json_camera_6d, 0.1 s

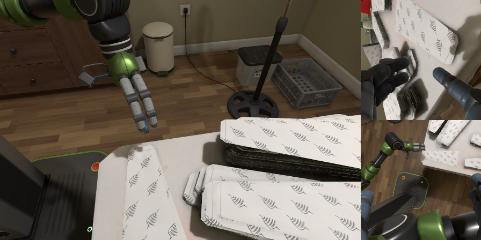R -272 -262 -130, 30 42 85, 47 71 -52, 126, tips 0 -75 146, 12 74 147, -12 74 147. L -69 7 403, 37 92 -8, -23 18 96, 31, tips 0 25 146, 12 -24 146, -12 -24 147. Camera 1115, -1 -66 -75
{"right": {"position": [-0.272, -0.262, -0.130], "rotation": [0.827, -0.562, -0.016, 0.473, 0.710, -0.522], "gripper": 0.126, "thumb": [0.000, -0.075, 0.146], "index": [0.012, 0.074, 0.147], "middle": [-0.012, 0.074, 0.147]}, "left": {"position": [-0.069, 0.007, 0.403], "rotation": [-0.899, 0.335, -0.281, -0.232, 0.179, 0.956], "gripper": 0.031, "thumb": [0.000, 0.025, 0.146], "index": [0.012, -0.024, 0.146], "middle": [-0.012, -0.024, 0.147]}}

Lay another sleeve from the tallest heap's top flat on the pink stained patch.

{"right": {"position": [-0.272, -0.262, -0.129], "rotation": [0.826, -0.563, -0.016, 0.473, 0.709, -0.523], "gripper": 0.126, "thumb": [0.000, -0.075, 0.146], "index": [0.012, 0.074, 0.147], "middle": [-0.012, 0.074, 0.147]}, "left": {"position": [-0.050, -0.003, 0.396], "rotation": [-0.799, 0.457, -0.391, -0.310, 0.243, 0.919], "gripper": 0.031, "thumb": [0.000, 0.025, 0.145], "index": [0.012, -0.023, 0.146], "middle": [-0.012, -0.024, 0.146]}}
